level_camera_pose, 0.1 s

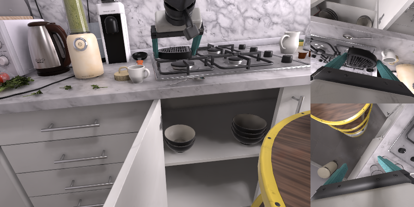R 691 -5 522, 0 100 0, -75 0 66, 110. L 55 99 583, -1 71 71, -100 0 -1, 105. Camera 1117, -3 43 90, 100 7 0
R673499380500600500425500566110 L514525396499571571400500499105

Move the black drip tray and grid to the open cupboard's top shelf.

L516526386511571570401500516101
